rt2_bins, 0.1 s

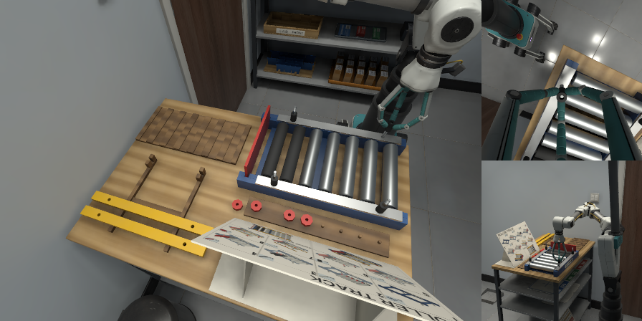R 437 -108 115, 0 0 -100, 100 -9 0, 13, tips 0 -12 199, 10 7 198, -14 7 199. Base. Camera 1037 -318 683, -52 -24 -82, -32 94 -7

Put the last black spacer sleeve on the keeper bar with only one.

0 128 128 122 128 128 128 254 128 128 128 128 128 128 128 128 128 128 128 128
